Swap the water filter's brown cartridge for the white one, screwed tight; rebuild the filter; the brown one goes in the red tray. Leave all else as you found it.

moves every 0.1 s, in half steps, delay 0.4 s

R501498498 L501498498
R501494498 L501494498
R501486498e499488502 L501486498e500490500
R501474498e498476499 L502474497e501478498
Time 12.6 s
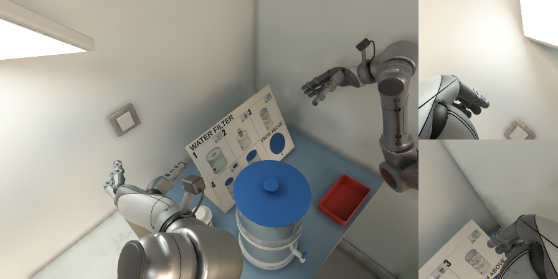C548 R561636413417554486509538592104t509490633i525612635m507613635r489613631e623678363 L457598326495535593600505504104t509510633i525388635m506387635r489387631e434627229

R502460497e499462497 L502462497e501466498
R502452497e499454502 L502452497e500458500
R501442496e497448508 L501442498e498450503
R499444497e494448508 L499444497e498450503
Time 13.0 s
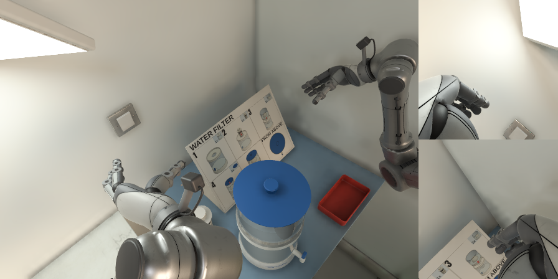C548 R561634413417554486509538592104t509490633i525612635m507613635r489613631e623677363 L457596327495536593600505504104t509510633i525388635m506387635r489387631e434626230

R501450498e497452505 L501450498e500454500
R501454498e499456502 L502454497e500458500
R501456498e501458498 L502456497e501460498
R501456498e499458497 L502456497e501460498
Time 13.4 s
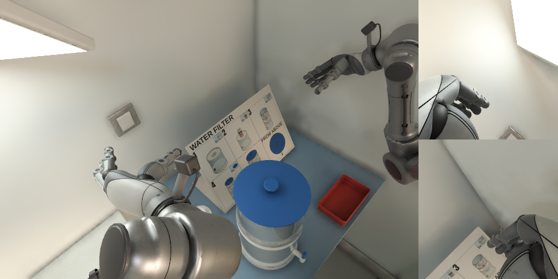C548 R561624413417554486509538592104t509490633i525612635m507613635r489613631e623668363 L457586326495535593600505504104t509510633i525388635m506387635r489387631e434617230

R501456498e498456499 L501456498e501460498
R502454497e497456501 L501454498e500458500
R502454497e499456502 L501454498e500458500
R501454498e500456500 L502454497e500460500
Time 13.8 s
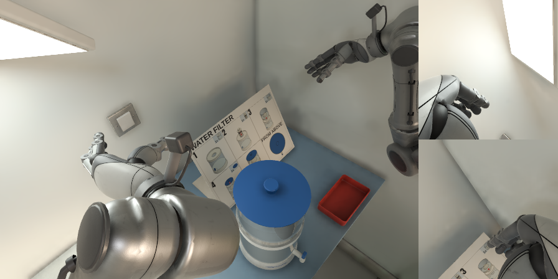C548 R561615413417554486509538592104t509490633i525612635m507613635r489613631e623659364 L457577326495536593600505504104t509510633i525388635m506387635r489387631e434608230

R501454498e500456500 L502454497e501460498
R501454498e498456499 L502454497e501460498
R502454497e498456499 L501456498e501458498
R502454497e498456499 L501454498e501458498
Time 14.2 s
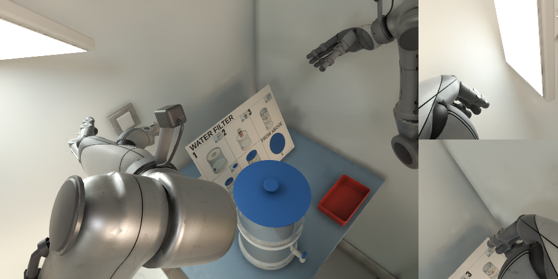C548 R561606413417554486509538592104t509490633i525612635m507613635r489613631e623650364 L457567327495535593600505504104t509510633i525388635m506387635r489387631e434599230

R501458498e499458497 L501458496e502460497
R501466498e501464491 L501466496e502468494
R499480497e502478494 L502480497e502482497
hold
